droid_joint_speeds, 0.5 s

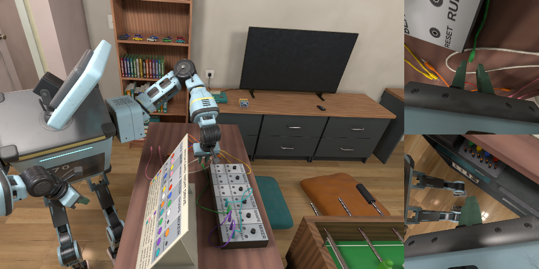R joints 139 30 -102 137 -78 45 -5, 286 10 60, -17 50 -85, 95 31 -1, 0. L joints 37 124 -28 121 111 -77 -5, 280 526 39, -32 12 -94, -33 -94 0, 20. Torso joints 344. Base. Camera 1005 -8 781, -68 48 -55, 54 84 7

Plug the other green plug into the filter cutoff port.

[0.00, 0.00, 0.00, 0.00, 0.00, 0.00, 0.00, 1.00, -0.03, -0.03, 0.00, -0.01, -0.03, 0.02, 0.01, 0.84, 0.000, 0.000, 0.000, 0.000]
